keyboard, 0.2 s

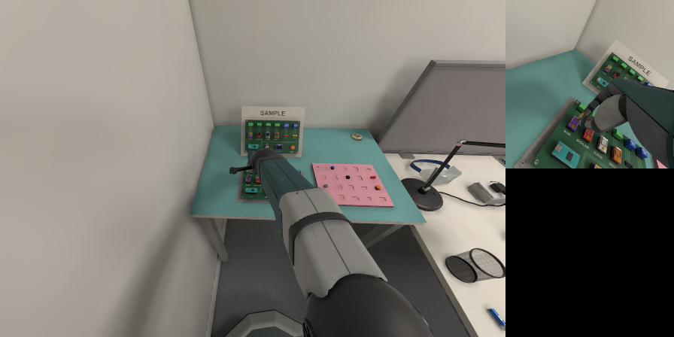R -11 537 441, -15 99 6, 0 -6 100, 2, tips 15 34 125, 16 57 126, 6 45 65. Base. Head 83 49. Camera 605, 0 76 65, 100 0 0

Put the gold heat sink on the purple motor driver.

> a3 f5 s1 x2
